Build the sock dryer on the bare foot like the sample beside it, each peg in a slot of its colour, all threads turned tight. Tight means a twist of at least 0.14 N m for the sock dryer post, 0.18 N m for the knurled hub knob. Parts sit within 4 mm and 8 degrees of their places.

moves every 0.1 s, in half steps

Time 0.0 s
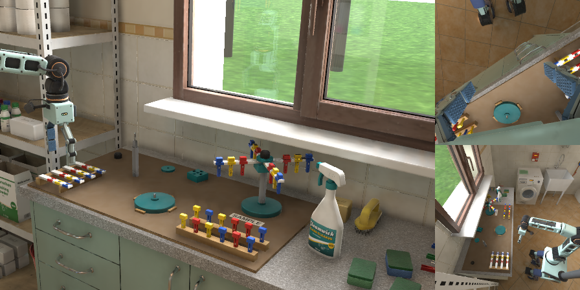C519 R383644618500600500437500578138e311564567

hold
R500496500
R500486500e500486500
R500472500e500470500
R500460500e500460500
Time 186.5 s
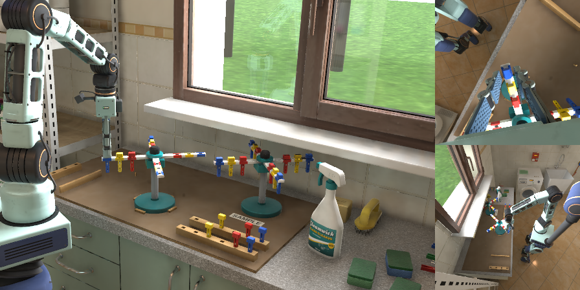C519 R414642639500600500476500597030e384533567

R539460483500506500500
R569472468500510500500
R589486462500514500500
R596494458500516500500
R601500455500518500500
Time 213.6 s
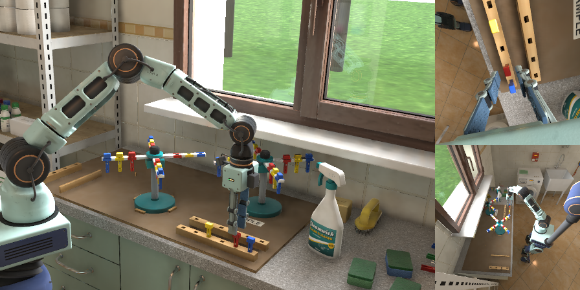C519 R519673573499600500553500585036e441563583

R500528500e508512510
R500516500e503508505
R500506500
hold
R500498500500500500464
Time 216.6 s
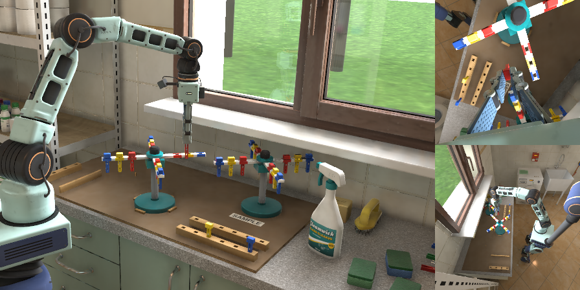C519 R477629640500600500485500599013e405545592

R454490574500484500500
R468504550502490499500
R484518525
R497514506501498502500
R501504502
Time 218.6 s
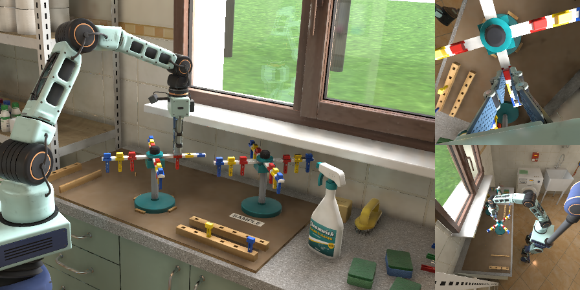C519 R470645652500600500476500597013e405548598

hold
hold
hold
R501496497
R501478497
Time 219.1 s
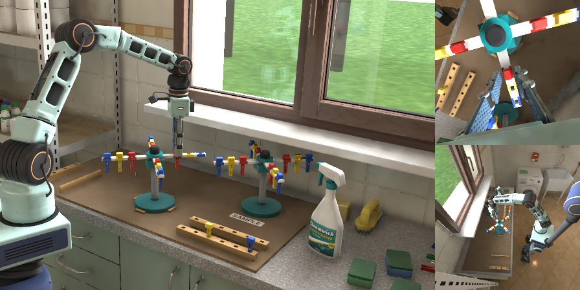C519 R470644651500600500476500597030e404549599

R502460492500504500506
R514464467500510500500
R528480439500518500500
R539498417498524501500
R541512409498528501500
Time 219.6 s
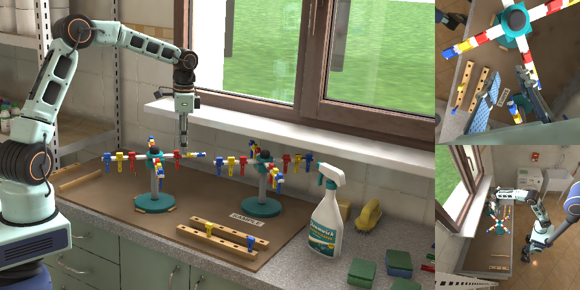C519 R476639637500600500491500600036e404545593

R542522406500530500500
R540526407500532500500
R541532409500534500500
R540536411500534500500
R539538410498534501500
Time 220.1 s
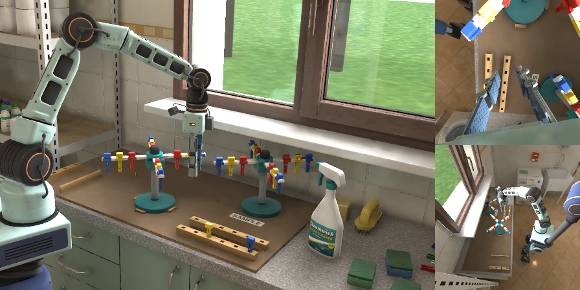C519 R487647612500600501522499598036e409544587

R539540410497532499500
R538546412499530498500
R537550418500530500500
R535556423500528500500e541524507
R530560435499524498500
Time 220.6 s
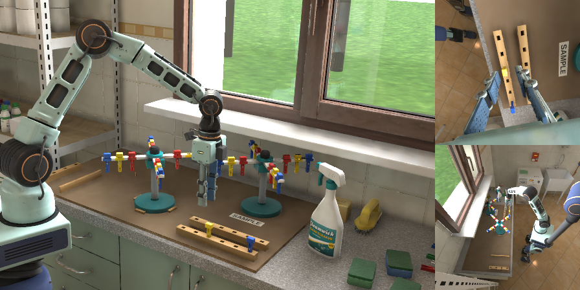C519 R497661589499600500548500588036e419548586

R517556461499516498500
R507546484
R501528497
hold
hold
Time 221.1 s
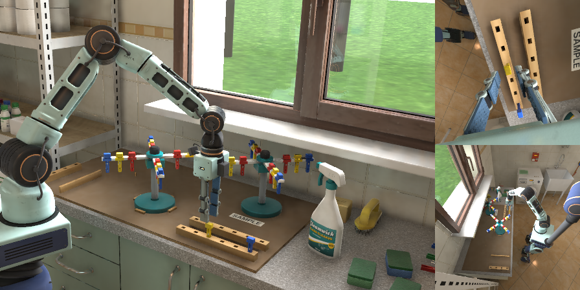C519 R499669585500600500552500585036e425552588

hold
R502516499500508500500
R502532499500512500500
R502536499500508500500
R500528500
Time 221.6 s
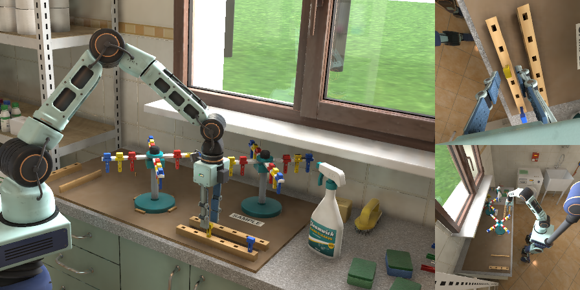C519 R499675585500600500557500582036e427554589

R500516500
hold
hold
R500500500500500500464
hold
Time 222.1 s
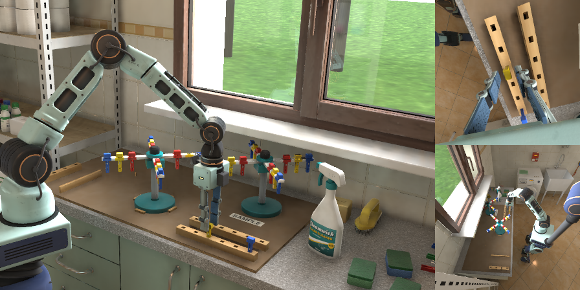C519 R499677585500600500557500582030e428555590

hold
hold
hold
hold
R500494500
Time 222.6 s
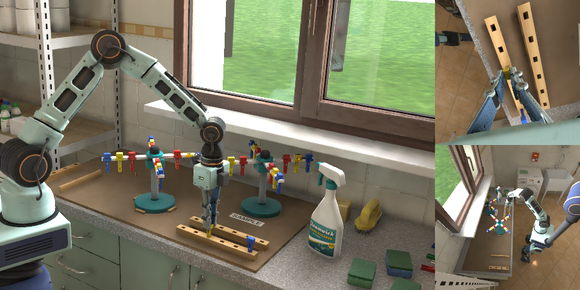C519 R499676585500600500557500582013e428555590

R500470500
R497442504
R493418520500490500500
R489408538500478500500
R483412560498472501500
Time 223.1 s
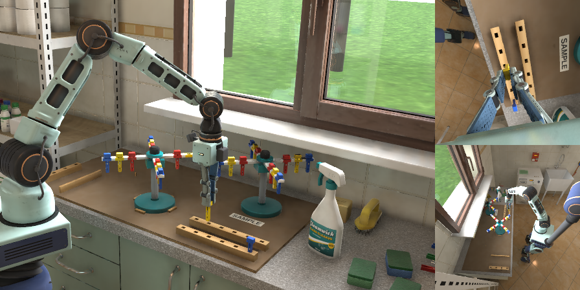C519 R498658591501600500548499587013e420548586

R478422576499468503500
R475434587499466503500
R472442591500466500500
R473446595500464500500
R471450596501464502500
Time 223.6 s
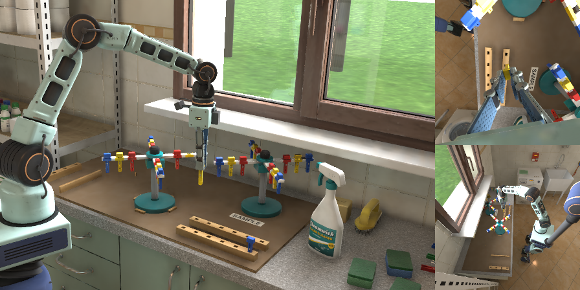C519 R490640616500600499518501598013e411545587

R473456595501464502500
R472458598502464499500e489508526
R471462601502466499500
R471466601500468500500
R474472597501472502500
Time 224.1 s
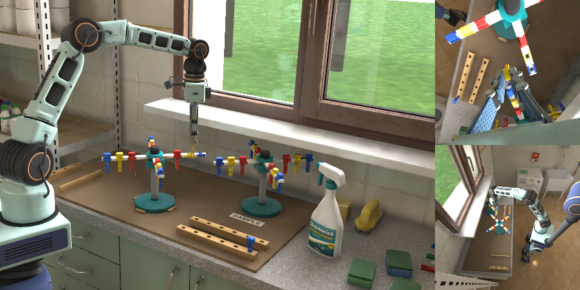C519 R483629643500600499485501599013e409548595

R476482589501476502500
R483500560503484501500
R491514533502492499500
R497512511
hold
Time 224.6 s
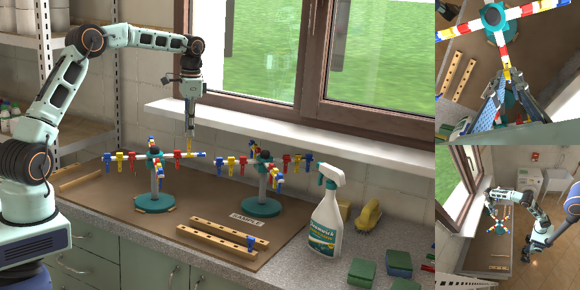C519 R479630654500600500475500597013e410552600

hold
hold
R502510499
R503520498
R502526499
R501530497
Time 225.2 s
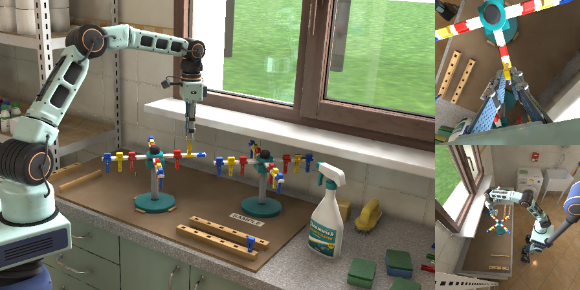C519 R480633654500600500475500597013e410552601

R499534498
R500540500
R500544500
R500542500
R499540498
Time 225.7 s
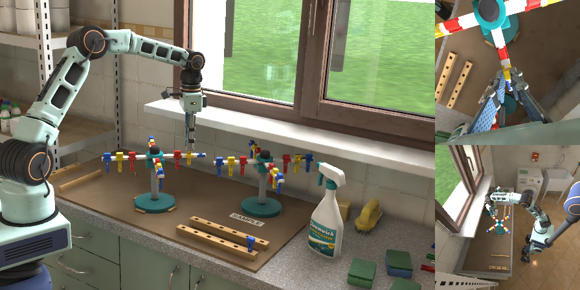C519 R480642654500600500476500597013e411554602

R501536497
R501524497
hold
hold
R500508500
R500504500498502501517
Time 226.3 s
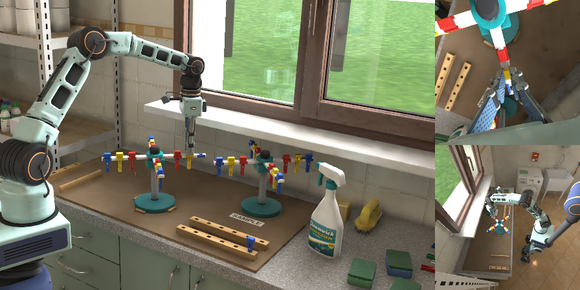C519 R480645654500600500475500597013e411554603

R500502500
R502502499500500500500
hold
R499496498
R501478497
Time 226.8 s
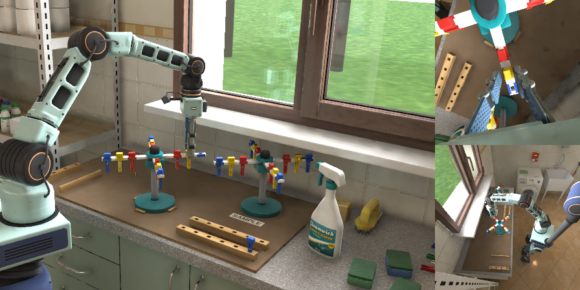C519 R480645654500600500476500597030e411554602

R504462491500502500506
R520464466500508500500
R537476438500514500500
R548494417500518500500e510488476
R551506410500520500500
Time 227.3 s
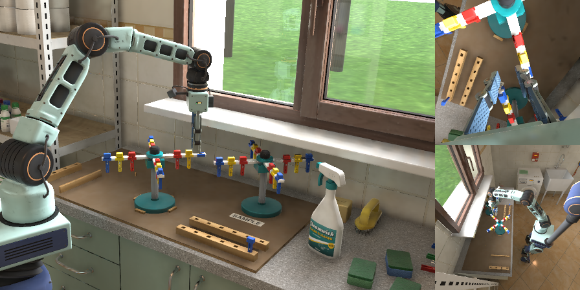C519 R487638642500600500485500599036e412551597

R552512407500522500500
R555516405500524500500
R553520406500526500500
R553522409498526501500
R553524409497526499500
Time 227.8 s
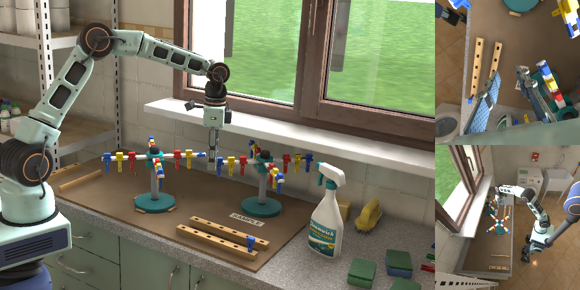C519 R501643616499600500508500600036e420551591

R551526410499526498500
R549528411500526500500
R553530409500526500500
R553532409499526498500
R549534411499524498500e545526486
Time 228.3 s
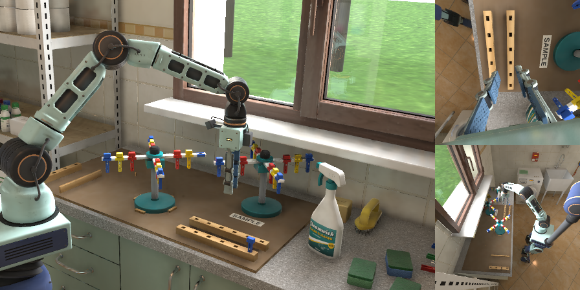C519 R515651591500600500533500595036e431555586

R550536413500524500500e549532485
R551542415500522500500e553536480
R548550421499520498500
R539554430499518498500
R522552458499510498500
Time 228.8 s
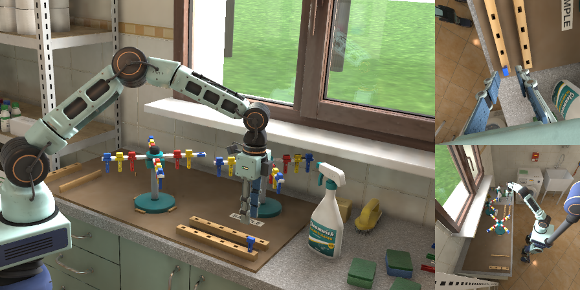C519 R528663569499600500551500586036e445566580

R511544483499504498500
R502524499499502498500
hold
hold
R500500500
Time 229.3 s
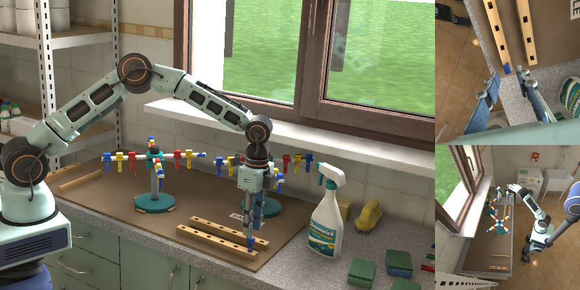C519 R529669566500600500553500585036e448568580

R500504500
R500516500500502500500
R497530499
R497534499500502500500
R500528500
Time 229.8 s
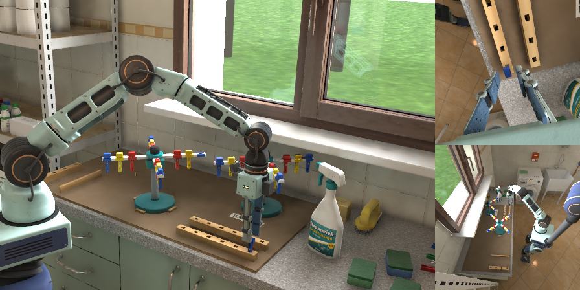C519 R529674566500600500554500584036e449570581

R500516500
hold
R500500500
R500500500500500500464
hold
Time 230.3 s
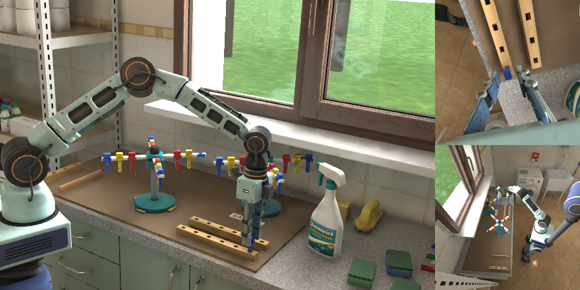C519 R529677566500600500554500584035e449571581

hold
hold
hold
hold
R500496500
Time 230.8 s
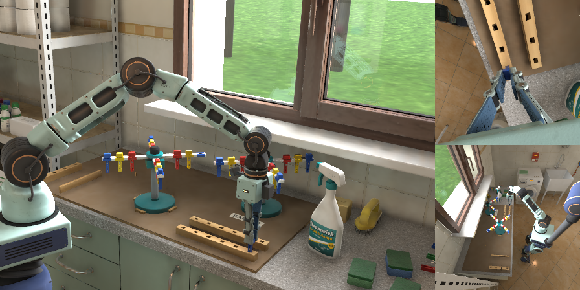C519 R529677566500600500554500584013e449571581

R500474500
R499450503
R492436518500496500500
R485430536500490500500
R474432556500484500500
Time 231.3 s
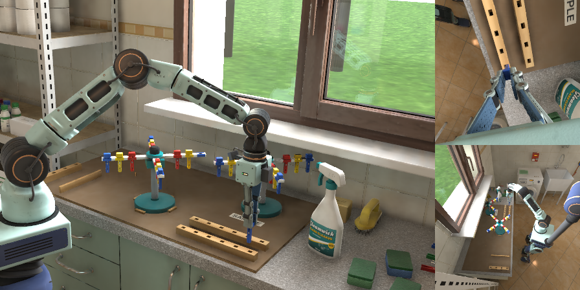C519 R527663570501600500551500586013e444565581

R468436570501482502500
R464438579501480502500
R465442581500478500500
R463446582498476501500e459480525
R462448585499476503500e462484523
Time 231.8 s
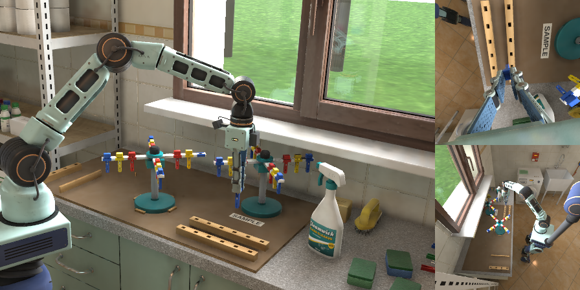C519 R518647591501600500533500594013e432556586

R462450585501476502500e467486518
R462452585501476502500
R462454585500476500500
R463456589500476500500
R460458589501476502500
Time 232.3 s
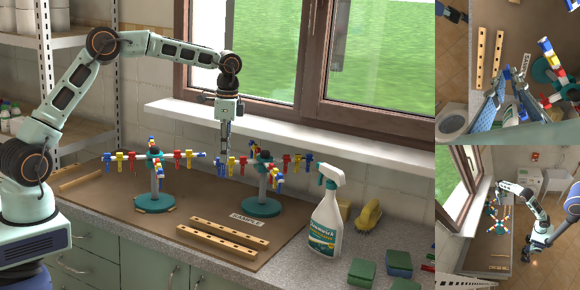C519 R508634615500600499511501599013e423553591

R460460589501476502500
R461464590502476499500
R461468590500476500500
R460472593501478502500
R460482593501480502500
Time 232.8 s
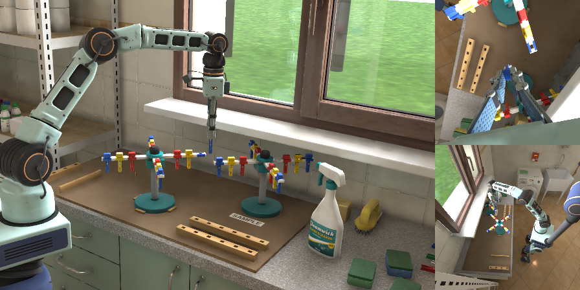C519 R497624640500600499488501599013e420554597

R462500588502482499500
R466518576502484499500
R479532548501488502500
R491538521501494502500
R499526503
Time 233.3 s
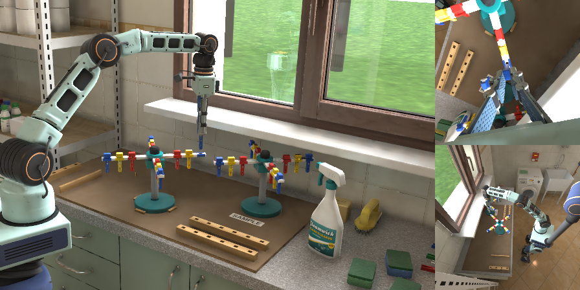C519 R489629657500600499476500597013e419559604

hold
R500500500
hold
R500502500
R499510498
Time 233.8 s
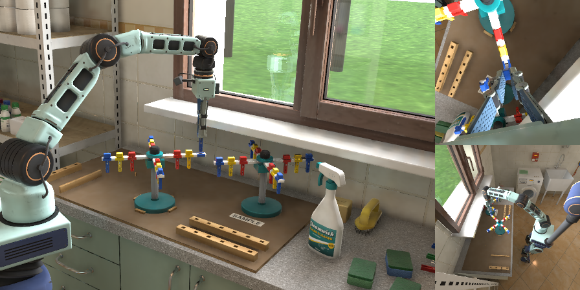C519 R489630657500600500476500597013e419559604

R501522497
R501534497
R500542500
R500550500e493508513
R500558500
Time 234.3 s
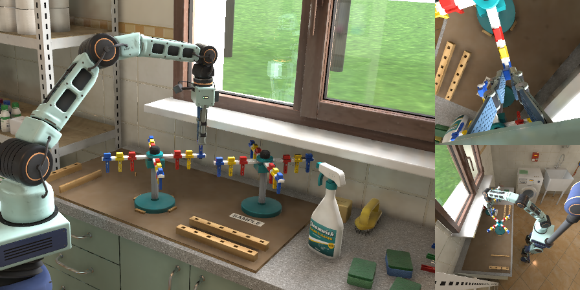C519 R489638656500600501476499597013e418559605

R500556500
R500552500498502501500
R500538500
hold
hold
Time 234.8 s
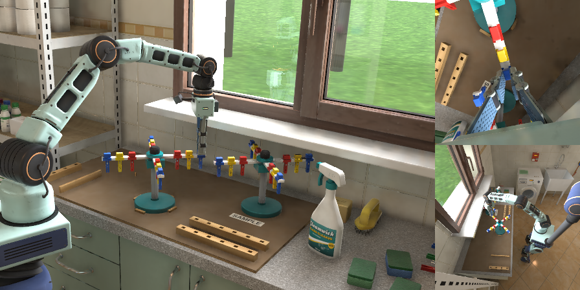C519 R489645656500600500477500597013e418561607

hold
R500508500
R500502500500500500517
hold
hold
hold
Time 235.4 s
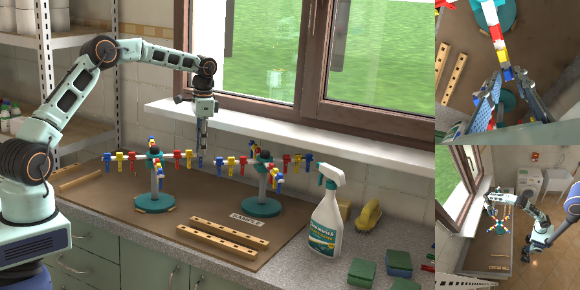C519 R489646656500600500477500597030e418561607

hold
hold
R500494500500500500540
R500472500500500500540
R499444498500498500540
R491424489500494500540
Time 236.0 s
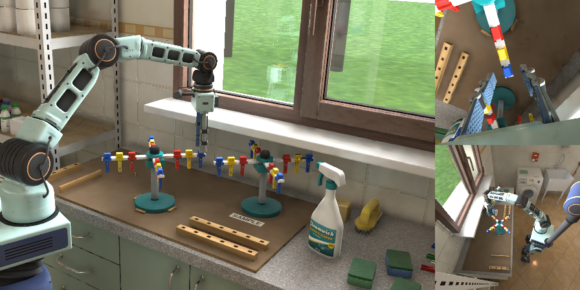C519 R489639656500600500476500597061e418559605

R480420477500486500540
R464432460500476500540
R452452447500466500540
R446464440500462500535
R445468439498462501500
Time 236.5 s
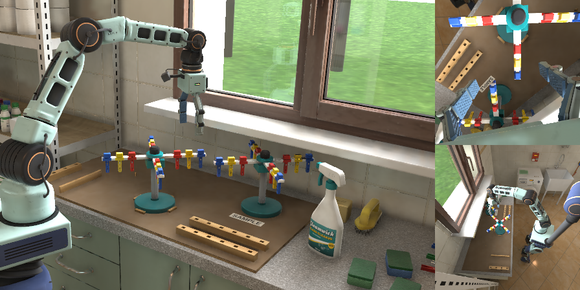C519 R479623645501600501453499588132e408546592

R447468438498464501500
R445468439498462501500
R446466440498462501500
R450468443498466501500
R458476453498472501500
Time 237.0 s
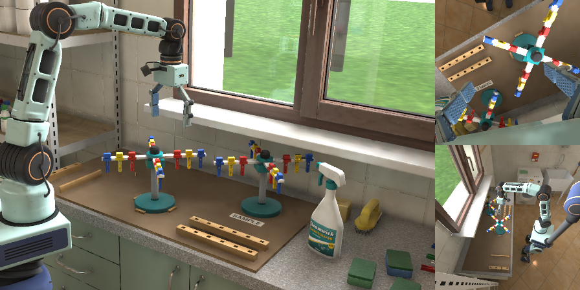C519 R465614628501600501425500567138e396535573

R471484468498480501500
R485492485498490501500
R495496496
hold
hold
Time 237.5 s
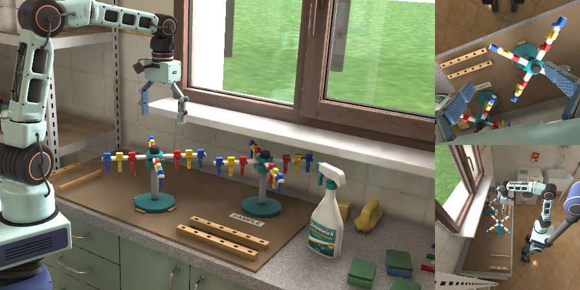C519 R461612624501600500420500559138e392533567

hold
hold
hold
hold
hold
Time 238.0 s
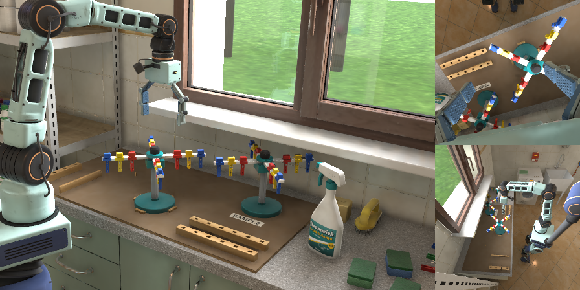C519 R461612624500600500420500560138e393533568

hold
hold
hold
hold
hold
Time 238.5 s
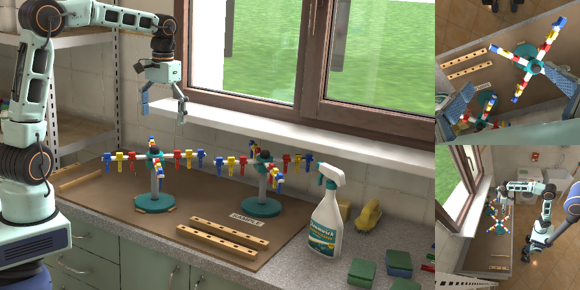C519 R461612624500600500420500560138e393533568

done
